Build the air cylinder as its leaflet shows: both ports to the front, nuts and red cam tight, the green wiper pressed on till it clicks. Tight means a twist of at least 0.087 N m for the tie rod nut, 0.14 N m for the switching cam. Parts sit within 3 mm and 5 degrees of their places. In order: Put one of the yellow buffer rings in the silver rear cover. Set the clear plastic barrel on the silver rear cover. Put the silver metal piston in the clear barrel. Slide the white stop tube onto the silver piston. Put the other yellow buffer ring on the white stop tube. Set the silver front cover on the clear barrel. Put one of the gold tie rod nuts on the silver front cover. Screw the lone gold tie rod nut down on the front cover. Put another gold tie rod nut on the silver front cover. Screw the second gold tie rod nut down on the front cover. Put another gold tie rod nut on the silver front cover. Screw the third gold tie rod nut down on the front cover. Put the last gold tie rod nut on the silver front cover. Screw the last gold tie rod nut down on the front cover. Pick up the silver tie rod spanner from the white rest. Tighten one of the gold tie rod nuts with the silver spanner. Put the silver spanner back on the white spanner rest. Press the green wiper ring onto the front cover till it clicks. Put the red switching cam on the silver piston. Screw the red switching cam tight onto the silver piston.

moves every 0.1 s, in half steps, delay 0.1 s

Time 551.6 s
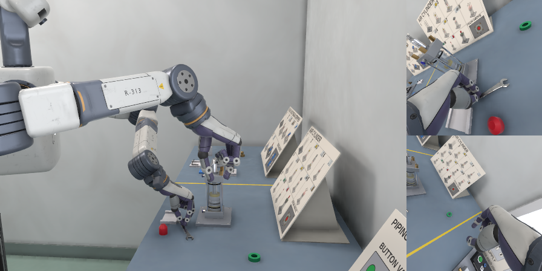C512 R507556440500600500591500542012t515528624i516566626m507544574r490540566l478539560e427514371 L482619519504600501406504467000t514454623i523449625m506447625r490457556l478458551e443541586

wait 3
Lt502491496i499505498m500503498r500500501
Lt501502499i500497499m500497499r500501504l500500502
Lt501514501i501488501m501489501r500502508l501503505
Lt500518501i501488500m501488501r500501506l501503507
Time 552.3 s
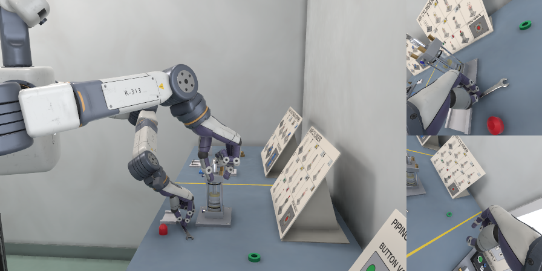C512 R507556440500600500591500542012t515528624i516566626m507544574r490540566l478539560e427514371 L482619519504600501406504467000t515456623i524447625m506445624r490458558l478458552e443541586

Li500489500
Lm500496500r500500502l500500504
Lr500500502l500500502
hold
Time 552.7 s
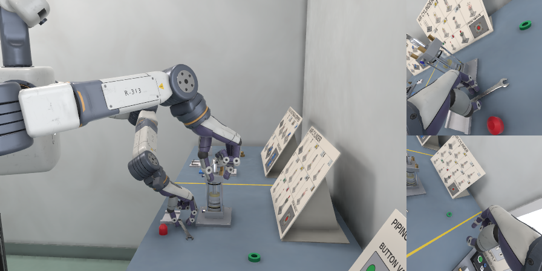C512 R507556440500600500591500542012t515528624i516566626m507544574r490540566l478539560e427514371 L482619519504600501406504467023t515472624i524434625m507434625r490459564l479461559e443541586

L500498500r500501501
L500496500r500501501
L500488500
L500480500
L500474500
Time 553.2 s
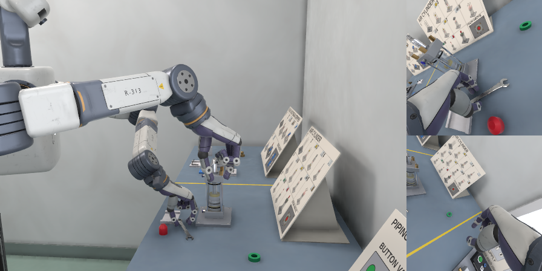C512 R507556440500600500591500542012t515528624i516566626m507544574r490540566l478539560e427514371 L482618519504600501406504467024t515473624i524434625m506434625r490460566l479461560e443540587

L500476500
L500482500
hold
hold
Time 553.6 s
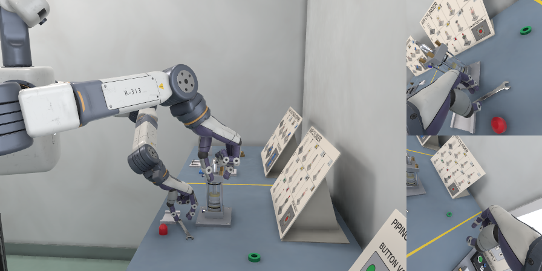C512 R507556440500600500591500542012t515528624i516566626m507544574r490540566l478539560e427514371 L482614519504600501406504467024t515473624i524434625m506434625r490460566l479461560e443538588

hold
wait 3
L500494500500502500500e503488501
L497486499500506500500
L497480499500508500500
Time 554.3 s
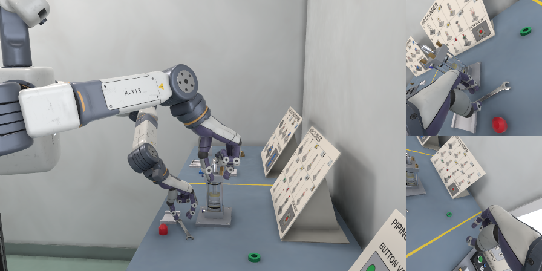C512 R507556440500600500591500542012t515528624i516566626m507544574r490540566l478539560e427514371 L482613519504600501405504468024t515473624i524434625m506434625r490460566l479461560e443538588

L497480499500506500500
L498488501500504500500
hold
L500500500
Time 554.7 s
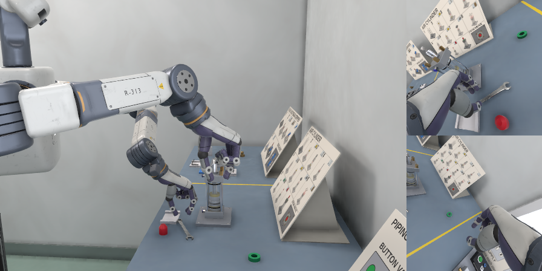C512 R507556440500600500591500542012t515528624i516566626m507544574r490540566l478539560e427514371 L481610519504600501404504472024t515473624i524434625m506434625r490460566l479461560e443535589

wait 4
L500506500
L500514500
L502528499
L502536499500502500500
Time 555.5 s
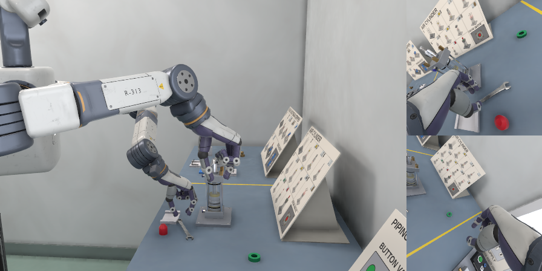C512 R507556440500600500591500542012t515528624i516566626m507544574r490540566l478539560e427514371 L481611518504600501404504472024t515473624i524434625m506434625r490460566l479461560e443537589

L500540500
L500534500e498516494
L500526500e500510493
L502516499
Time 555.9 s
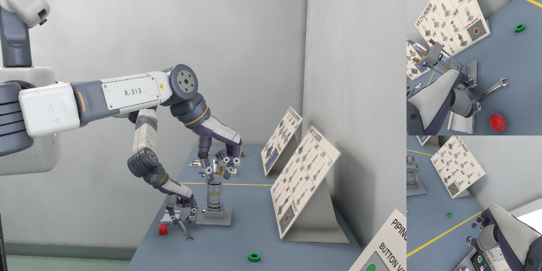C512 R507556440500600500591500542012t515528624i516566626m507544574r490540566l478539560e427514371 L481618518504600501404504473024t515473624i524434625m506434625r490460566l479461560e443540587

L500508500
hold
hold
Lt500496500i500504500m500505500
hold
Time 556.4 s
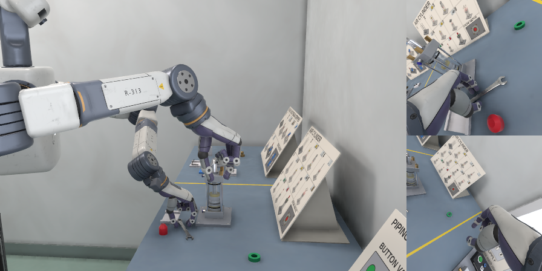C512 R507556440500600500591500542012t515528624i516566626m507544574r490540566l478539560e427514371 L481620518504600501404504473024t515473624i524434625m506434625r490460566l479461560e443541587

Li500505500m500505500
Lt500497500i500505500m500505500
Lt500497500i500505500m500505500
Lt500497500i500505500m500505500
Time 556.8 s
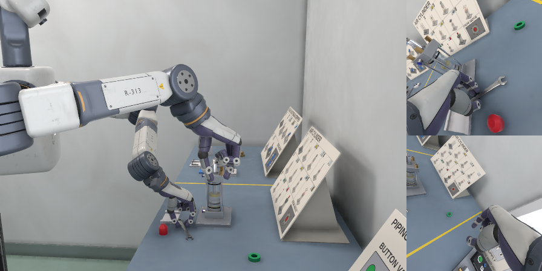C512 R507556440500600500591500542012t515528624i516566626m507544574r490540566l478539560e427514371 L481620518504600501404504472013t515468624i524440625m506441625r490460566l479461560e443541587

Lt500497500i500505500m500505500
Lt500497500i500505500m500501500
Lt500496500i500505500m500499500
Li500504500
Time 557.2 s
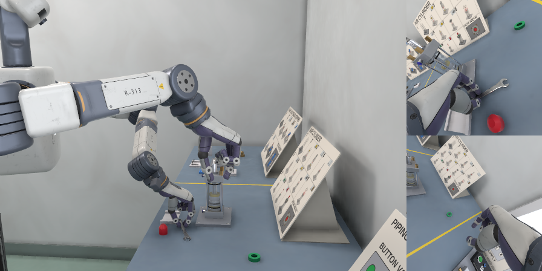C512 R507556440500600500591500542012t515528624i516566626m507544574r490540566l478539560e427514371 L481620518504600501404504472004t515465624i524446626m506445625r490460566l479461560e443541587

Lt500496500i499501500
L500498500t500496500
Lt500495500
L500494500t500495500
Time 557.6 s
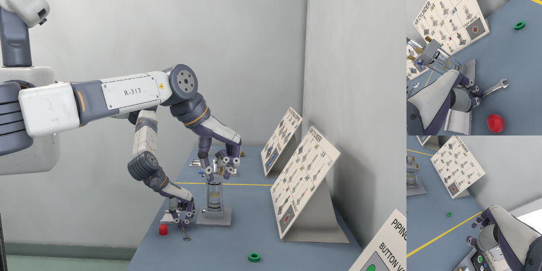C512 R507556440500600500591500542012t515528624i516566626m507544574r490540566l478539560e427514371 L481619518504600501404504472001t515461624i523447626m506444625r490460566l479461560e443540587

L500490500t501495499i500505499m500504499l500500499
L500480500t501490496i499507497m499507497r500500497l501500498
L500476500t501487495i498509497m499508497l501500497
L500476500t501487495i498507497r500500497
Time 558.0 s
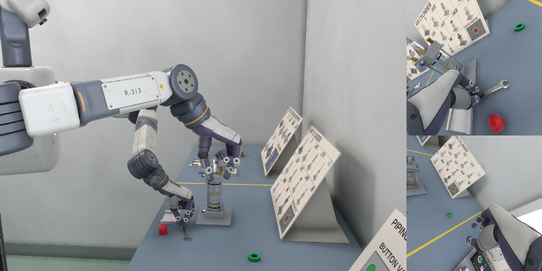C512 R507556440500600500591500542012t515528624i516566626m507544574r490540566l478539560e427514371 L481617518504600501404504472000t515457624i524450625m506448624r490460564l479461558e443539588

L500484500m500505498r500500497l501500497
Lr500500497
Lr500500497l500500498
Lr500500497l500500498
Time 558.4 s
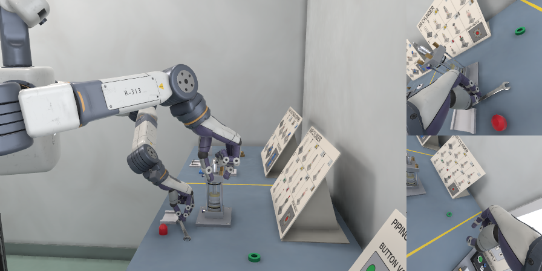C512 R507556440500600500591500542012t515528624i516566626m507544574r490540566l478539560e427514371 L481614518504600501404504473000t515456623i524450625m506449624r490460561l479461555e443538588

Ll500500498
Lr500499498l500499498
hold
Ll500499499
Lr499499499l500499499
Ll500499499
Lr500499499l500499499
Lr500498499
L500504500
L500510500
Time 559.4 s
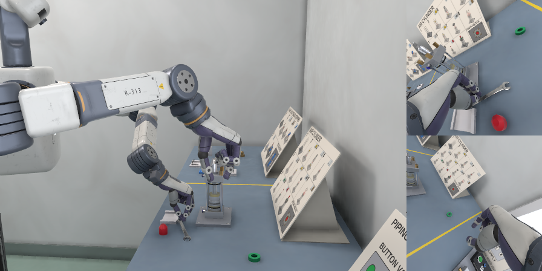C512 R507556440500600500591500542012t515528624i516566626m507544574r490540566l478539560e427514371 L481614518504600501404504472000t515456623i524450625m506449624r490458556l478459551e443538588

L500516500
L500520500
L500520500
L500516500e501504494
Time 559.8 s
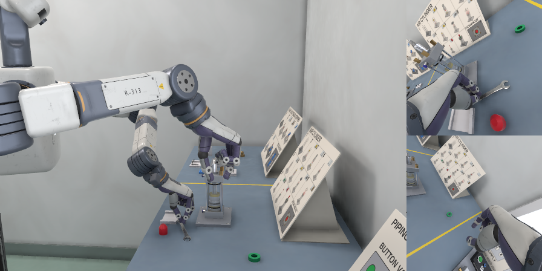C512 R507556440500600500591500542012t515528624i516566626m507544574r490540566l478539560e427514371 L481617518504600501404504472000t515456623i524450625m506449624r490457556l478459551e443540588

hold
hold
L500500500
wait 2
Lt502491496i498504498m500503498r500500501l500500501
Lt501501499i500496500m500496500r500502503l501501503
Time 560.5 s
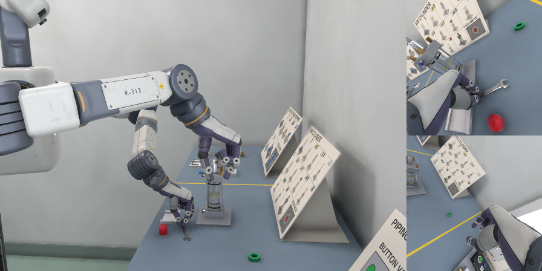C512 R507556440500600500591500542012t515528624i516566626m507544574r490540566l478539560e427514371 L481619518504600501404504473000t515456623i524450625m506449624r490457556l478459551e443540587

Lt500513501i501489501m500488501r500501505l501502507
Lt500516501i500489500m500486501r500501505l500501505
Li500488500m500490501l500501502
Lr500500502l500500502
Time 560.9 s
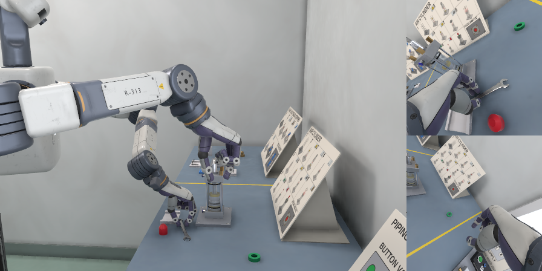C512 R507556440500600500591500542012t515528624i516566626m507544574r490540566l478539560e427514371 L481619518504600501404504472016t515469624i524439625m506436625r490459562l478460557e443540587

Li500496500r500500502
Lr500500502
L500498500r500500502l501500501
L500496500
L500488500r500501501
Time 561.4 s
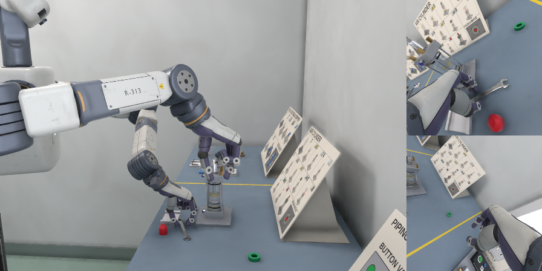C512 R507556440500600500591500542012t515528624i516566626m507544574r490540566l478539560e427514371 L481619518504600501404504472023t515472624i524434625m506434625r490459564l478460559e443540587

L500480500r500501501
L500474500
L501476502
L500484500
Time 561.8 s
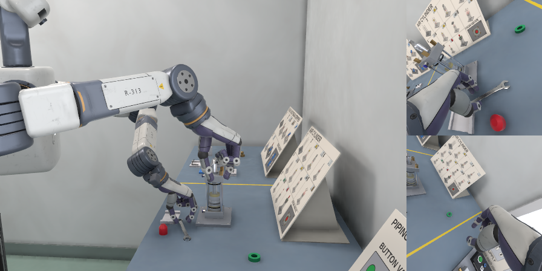C512 R507556440500600500591500542012t515528624i516566626m507544574r490540566l478539560e427514371 L481615518504600501404504472024t515472624i524434625m506434625r490460566l479461559e443538588

L500492500
hold
hold
hold
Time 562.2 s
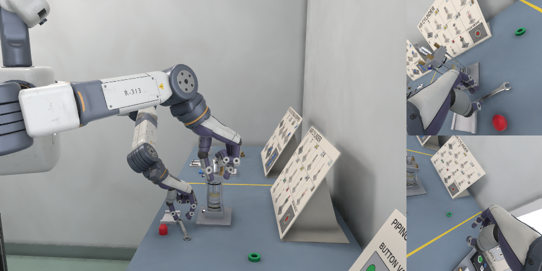C512 R507556440500600500591500542012t515528624i516566626m507544574r490540566l478539560e427514371 L481614518504600501404504472024t515472624i524434625m506434625r490460566l479461559e443537589

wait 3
L500498500500502500500
L500494500500504500500
L500486500500506500500
L498482501500508500500
L497484499500508500500
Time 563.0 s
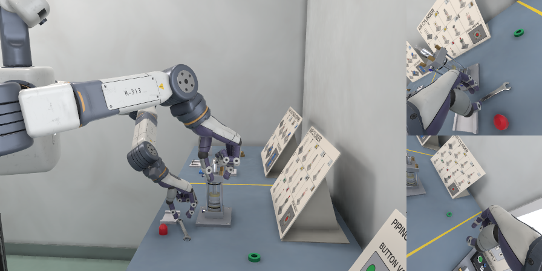C512 R507556440500600500591500542012t515528624i516566626m507544574r490540566l478539560e427514371 L481611518504600501403504476024t515472624i524434625m506434625r490460566l479461559e443536590

L497488499500508500500
hold
hold
hold
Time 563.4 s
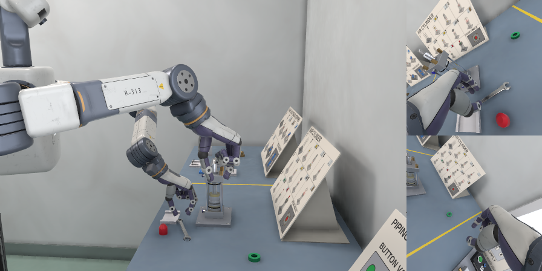C512 R507556440500600500591500542012t515528624i516566626m507544574r490540566l478539560e427514371 L481610518504600501402504479024t515472624i524434625m506434625r490460566l479461559e442535591

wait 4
L500506500e502496496
L500514500
L500528500
L499536498
L497540499
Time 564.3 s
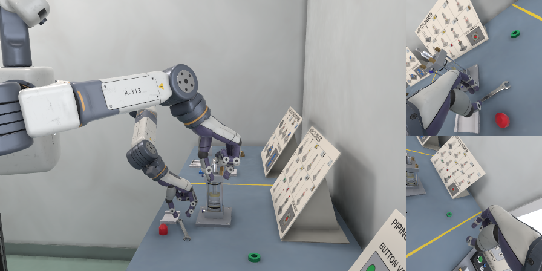C512 R507556440500600500591500542012t515528624i516566626m507544574r490540566l478539560e427514371 L481613518504600501402504479024t515472624i524434625m506434625r490460566l479461559e442537590

L498534501
L500526500
L500516500
hold
